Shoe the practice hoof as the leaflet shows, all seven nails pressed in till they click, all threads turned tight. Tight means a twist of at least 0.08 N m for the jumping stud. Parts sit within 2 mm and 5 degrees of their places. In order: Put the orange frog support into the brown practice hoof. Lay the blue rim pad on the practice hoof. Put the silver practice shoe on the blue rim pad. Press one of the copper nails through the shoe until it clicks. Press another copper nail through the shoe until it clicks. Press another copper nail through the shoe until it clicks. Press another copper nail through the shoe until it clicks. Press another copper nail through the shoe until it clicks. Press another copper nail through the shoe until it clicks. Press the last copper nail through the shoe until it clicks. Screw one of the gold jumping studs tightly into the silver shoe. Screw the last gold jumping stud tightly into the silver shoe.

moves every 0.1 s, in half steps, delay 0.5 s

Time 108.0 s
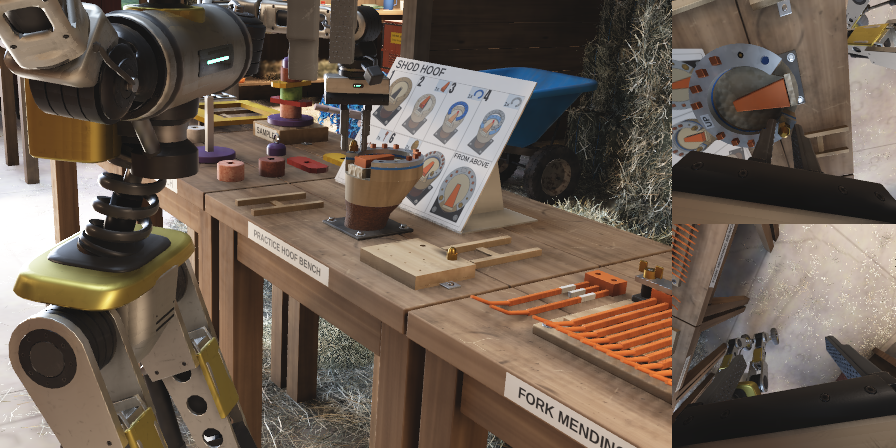C517 R500517418500600500475500403110e431483417 L516576621500600500401500485014e453520656

L500500500500610500500
L500500500500614500500e503510500
L500500500500614500500
L500500500500614500500
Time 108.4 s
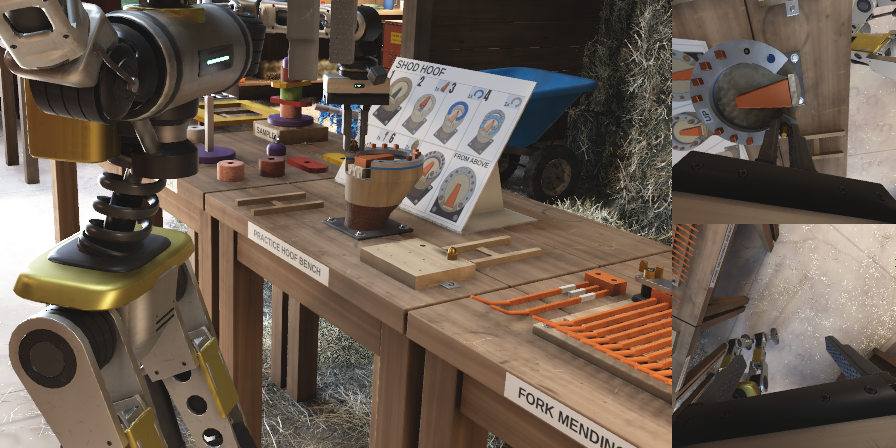C517 R500517418500600500475500403110e431483417 L516576621500600500400500499014e453520656

L500500500500614500500e500504500
L500500500500614500500
L500500500500614500500e498508501
L500500500500614500500
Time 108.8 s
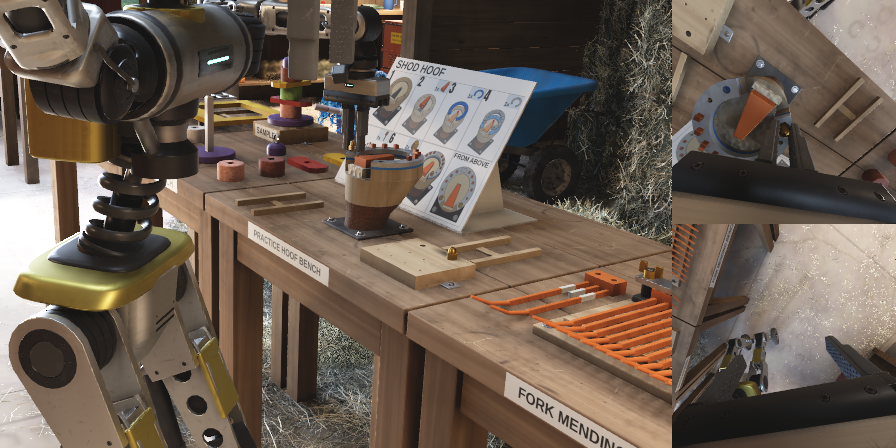C517 R500517418500600500475500403110e431483417 L516577621500600500434500575014e453522656

L500500500500614500500
L500500500500616500500e504508499
L500500500500616500500
L500500500498614501500
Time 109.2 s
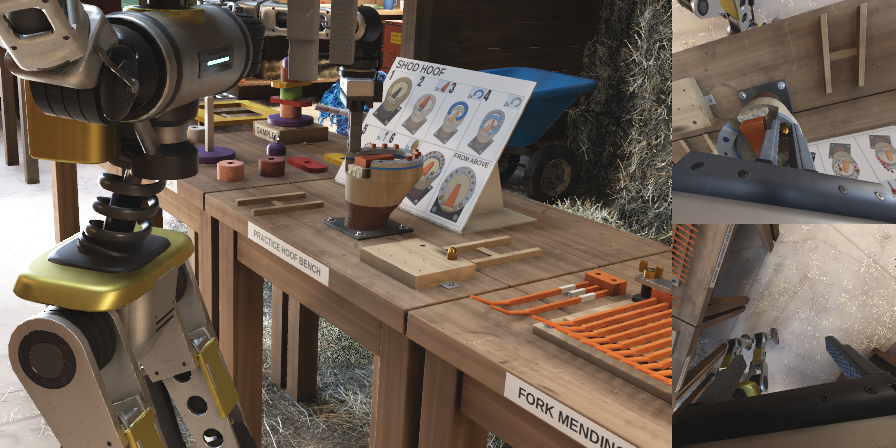C517 R500517418500600500475500403110e431483417 L516577621500600500514500599014e453523656

L500500500501614502500
L500500500500614500500e504504499
L500500500500614500500
L500500500500614500500e498508501
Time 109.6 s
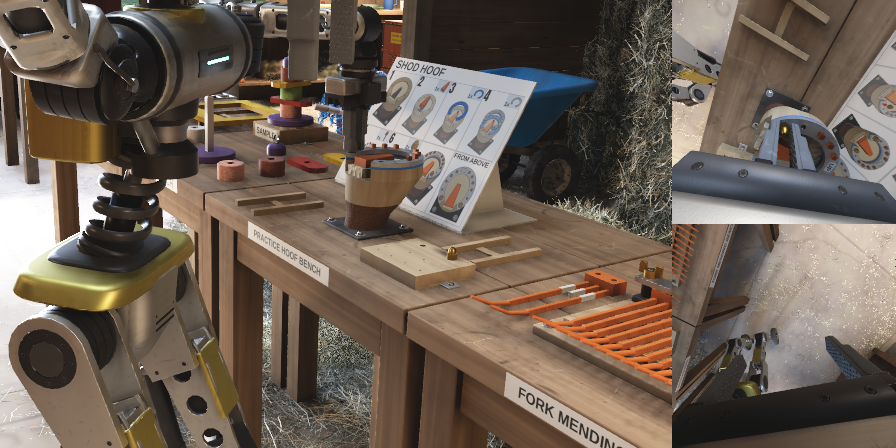C517 R500517418500600500475500403110e431483417 L516577621500600500585500552014e453524656

L500500500498614501500
L500500500500614500500
L500500500500614500500e504506499
L500500500500614500500
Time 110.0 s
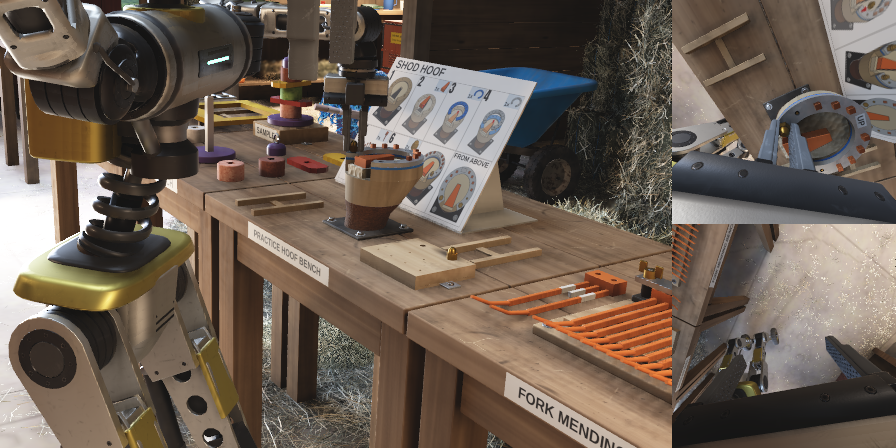C517 R500517418500600500475500403110e431483417 L516577621500600500595500469014e454524656

L500500500500616500500
L500500500500608500500e504504499
L500500500500566500500
L500500500500522500500
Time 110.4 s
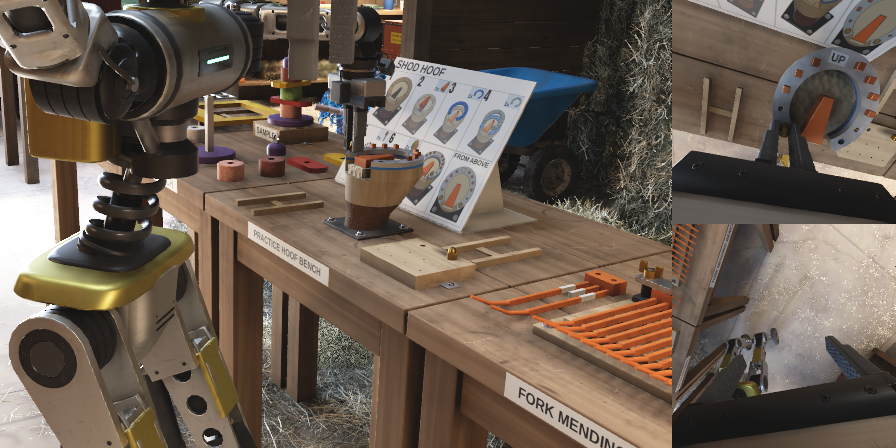C517 R500517418500600500475500403110e431483417 L516577621500600500537500407014e454525656

hold
hold
L500500500500500500510
hold
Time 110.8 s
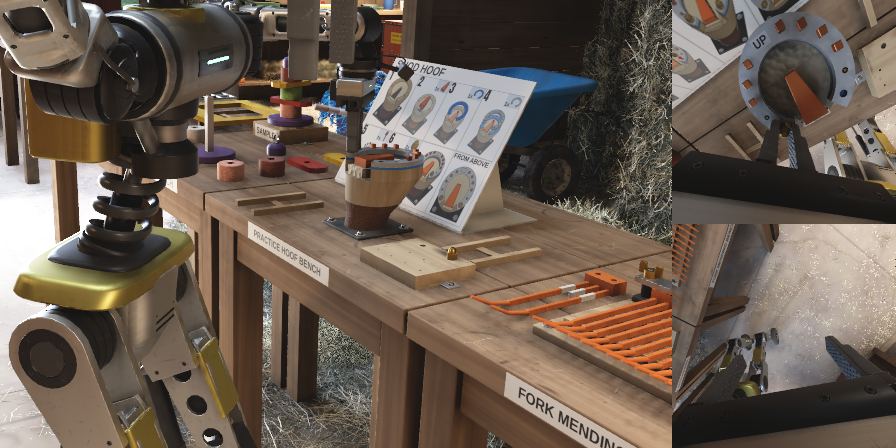C517 R500517418500600500475500403110e431483417 L516577621500600500467500406014e454526656

hold
hold
L500500500500474500500
L500500500500428500500
L500500500500396500500e504502499
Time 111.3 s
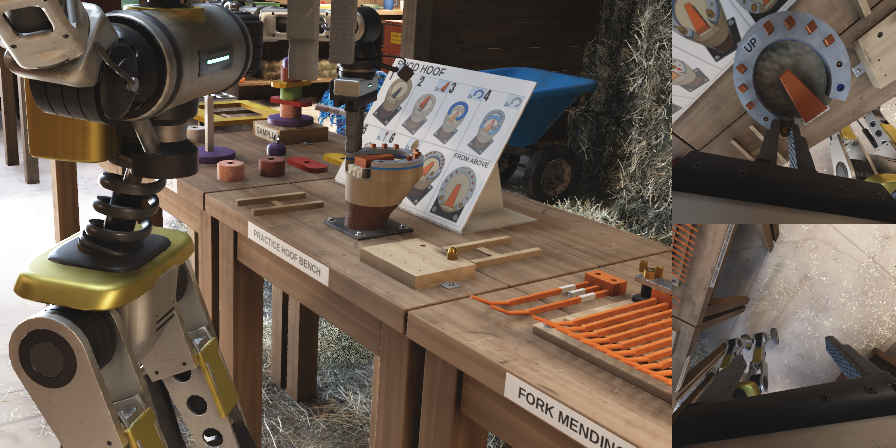C517 R500517418500600500475500403110e431483417 L516577621500600500465500406024e454526656

L500500500500386500500
L500500500500386500500
L500500500500386500500
L500500500500386500500e500502500
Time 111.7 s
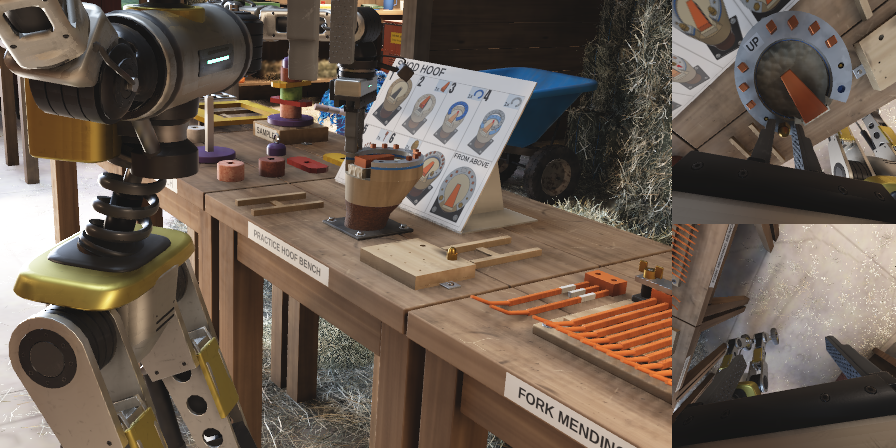C517 R500517418500600500475500403110e431483417 L516577621500600500480500402024e454525656

L500500500500386500500
L500500500500386500500
L500500500500384500500e502494499
L500500500500384500500
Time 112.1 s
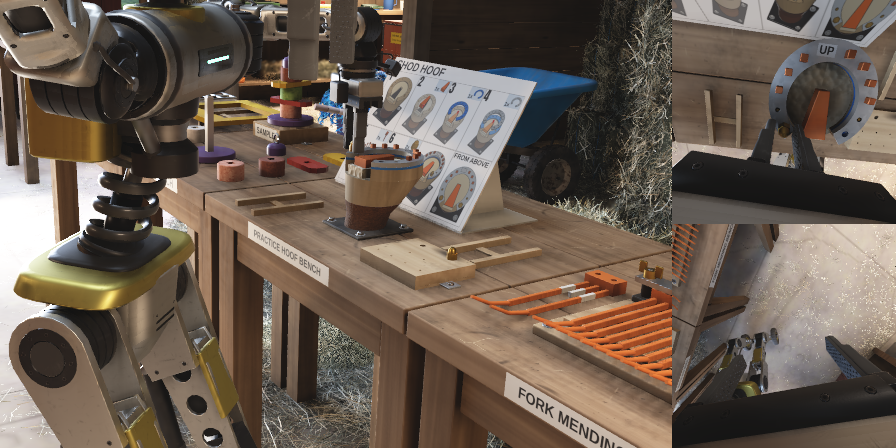C517 R500517418500600500475500403110e431483417 L516577621500600500561500421024e454524656

L500500500502386499500e500502500
L500500500502386499500
L500500500500386500500
L500500500500386500500
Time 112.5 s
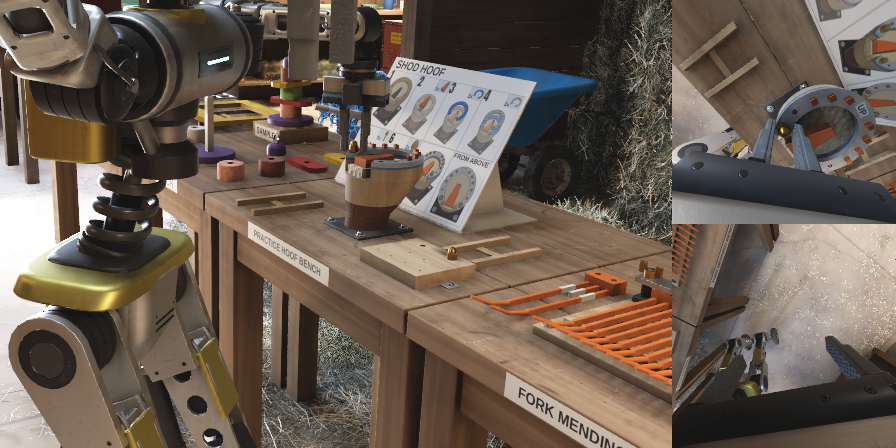C517 R500517418500600500475500403110e431483417 L516577621500600500600500496024e454524656

L500500500500386500500e500500500
L500500500500386500500
L500500500500386500500
L500500500500386500500e502496499
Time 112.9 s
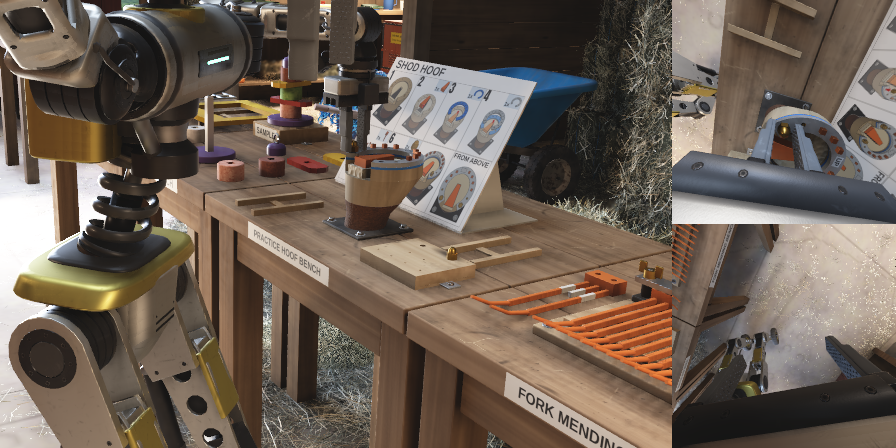C517 R500517418500600500475500403110e431483417 L516577621500600500567500574024e454523656

L500500500502386499500
L500500500502386499500e502496499
L500500500500386500500
L500500500500386500500e500498500
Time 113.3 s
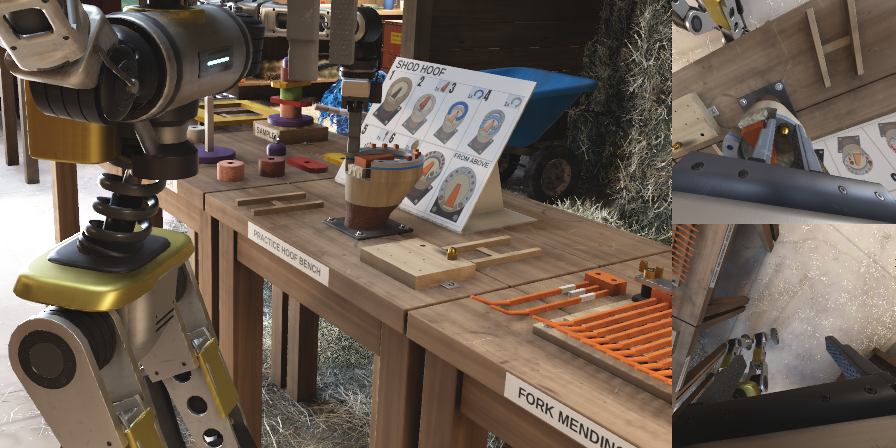C517 R500517418500600500475500403110e431483417 L516577621500600500486500599024e454522656

L500500500500384500500
L500500500500410500476
L500500500500458500500
hold
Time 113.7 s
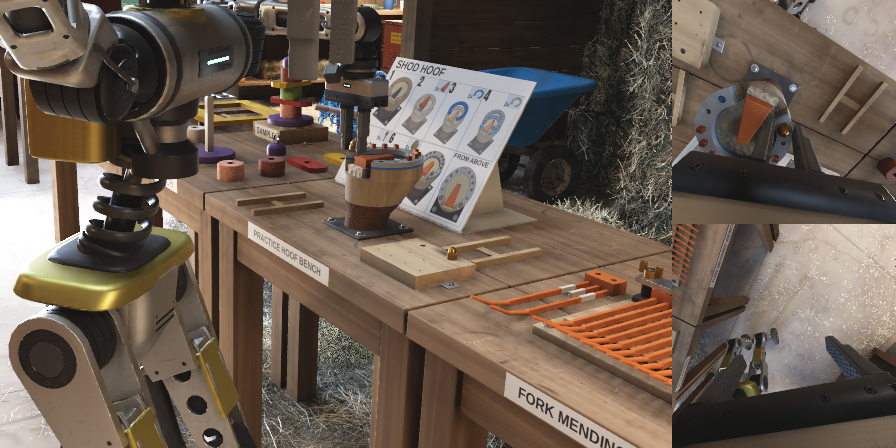C517 R500517418500600500475500403110e431483417 L516577621500600500416500554024e453521656

hold
L500500500500526500500e503510500
L500500500500570500500
L500500500500600500500
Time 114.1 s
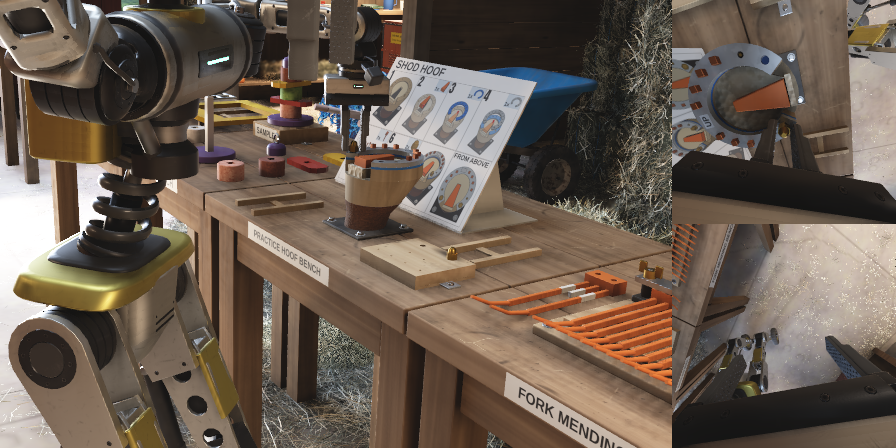C517 R500517418500600500475500403110e431483417 L516577621500600500401500484014e453520656

L500500500500610500500
L500500500500612500500e498508501
L500500500500610500500
L500500500500610500500
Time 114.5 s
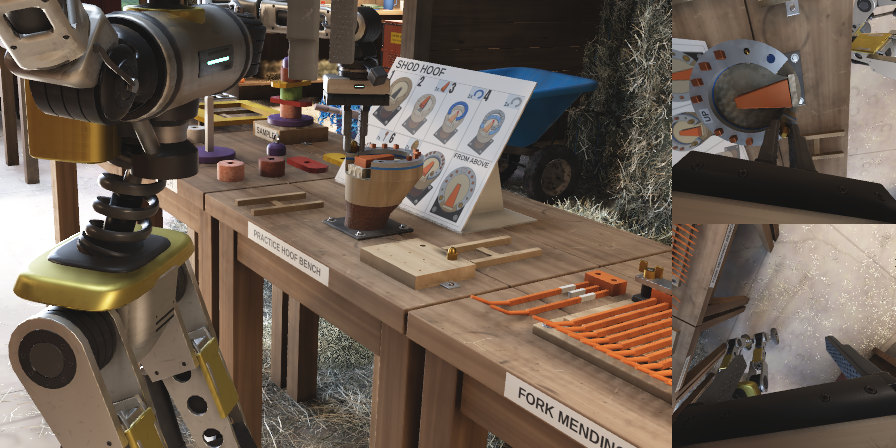C517 R500517418500600500475500403110e431483417 L516577621500600500400500498014e453521656

L500500500500612500500e500506500
L500500500500612500500
L500500500501610502500
L500500500501610502500e506506501
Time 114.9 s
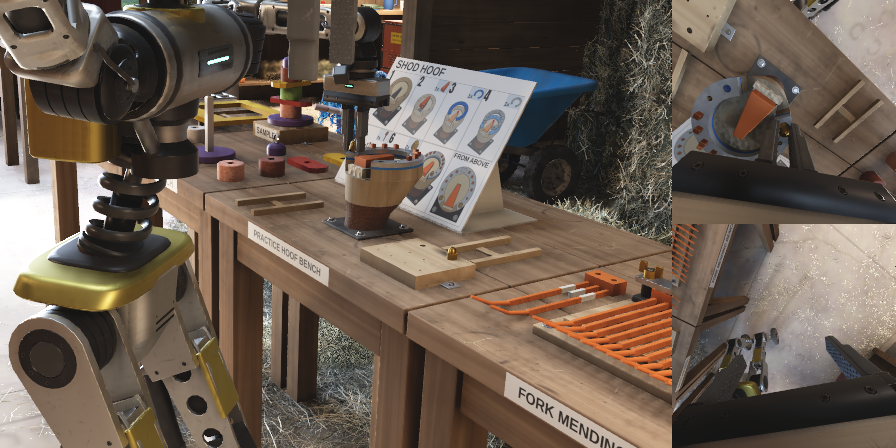C517 R500517418500600500475500403110e431483417 L516577621500600500431500573014e453522656

L500500500498612501500
L500500500498612501500
L500500500500610500500e498506501
L500500500500610500500
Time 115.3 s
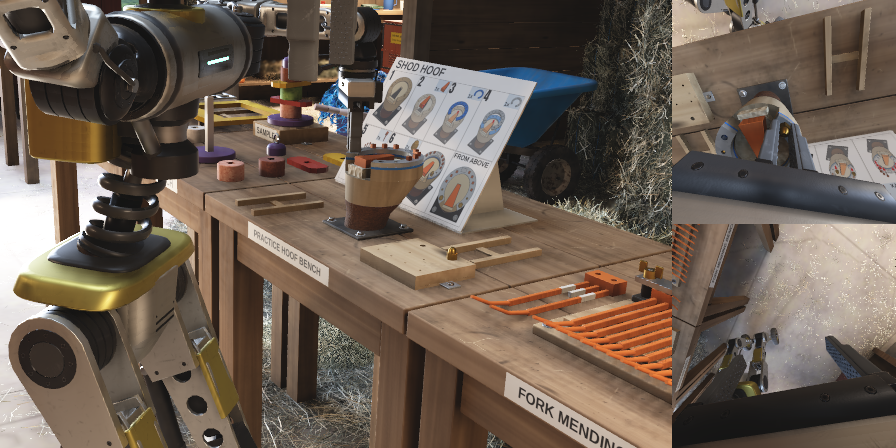C517 R500517418500600500475500403110e431483417 L516577621500600500509500600014e454522656

L500500500498612501500
L500500500498612501500e498502501
L500500500500610500500
L500500500500610500500e498508501
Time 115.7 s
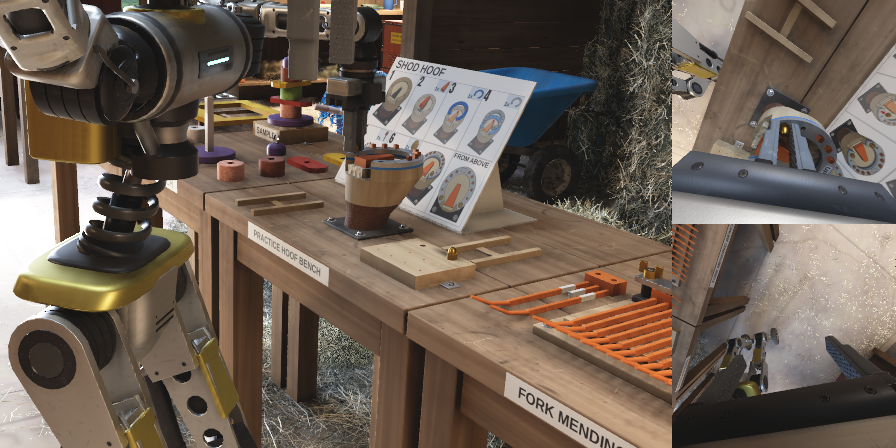C517 R500517418500600500475500403110e431483417 L516577621500600500580500559014e454524656

L500500500500612500500
L500500500500612500500
L500500500500610500500e504506499
L500500500500586500500
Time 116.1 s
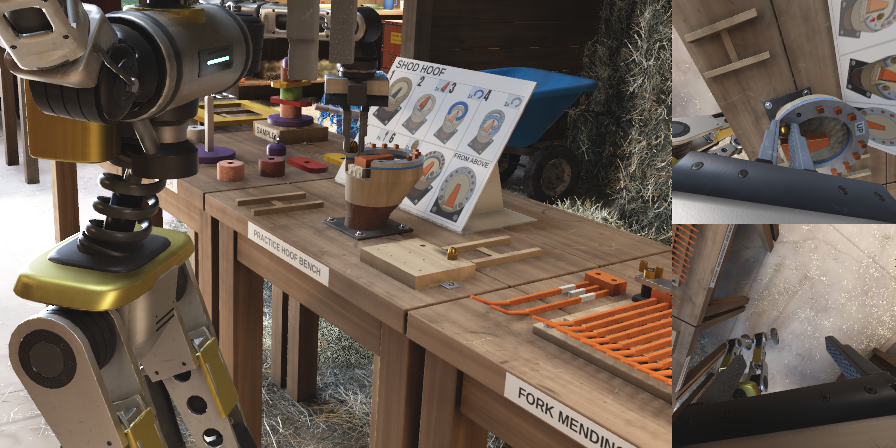C517 R500517418500600500475500403110e431483417 L516577621500600500598500479014e454524656

L500500500500542500500
L500500500500512500500
hold
hold
